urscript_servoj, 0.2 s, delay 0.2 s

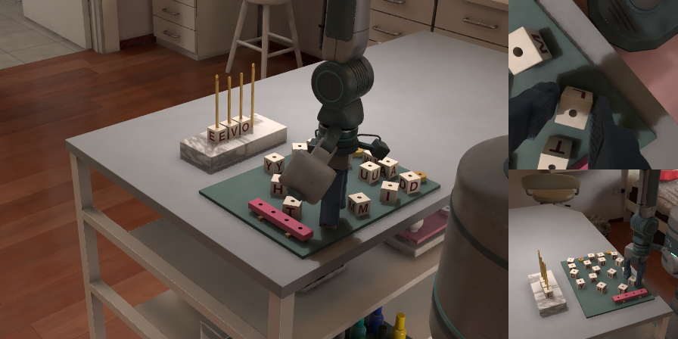R joints -17 47 134 2 -1 -21, 364 94 36, 0 1 -100, -59 81 1, 36. Torso joints 220. Base. Camera -387 827 679, 70 -53 -47, -59 -81 2
servoj([-0.2909, 0.8188, 2.3396, 0.0310, -0.0093, -0.3750])
rq_move(154)
set_torso([0.220])
set_base([0.000, 0.000, 0.0000])

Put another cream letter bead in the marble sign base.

servoj([-0.2836, 0.8307, 2.3373, 0.0920, -0.0221, -0.4436])
